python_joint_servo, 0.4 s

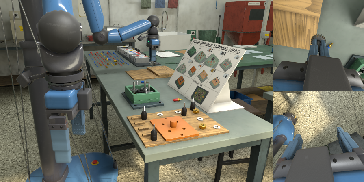R joints 70 27 79 0 -106 -70, 258 -698 156, 0 0 -100, 0 -100 0, 94. L joints 14 5 106 0 -111 6, 451 308 131, 0 1 -100, 35 -94 0, 9. Torso joints 770. Base. Camera 412 -1112 415, -4 94 -33, 100 4 0
right.servo_j([1.218, 0.474, 1.374, -0.001, -1.848, -1.218])
right.gripper.move(0.094)
left.servo_j([0.242, 0.093, 1.842, -0.004, -1.929, 0.109])
left.gripper.move(0.009)
torso.move(0.770)
base.move(0.000, 0.000, 0.000)

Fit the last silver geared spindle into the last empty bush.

left.servo_j([-0.019, 0.016, 1.935, 0.000, -1.947, 0.371])
left.gripper.move(0.000)
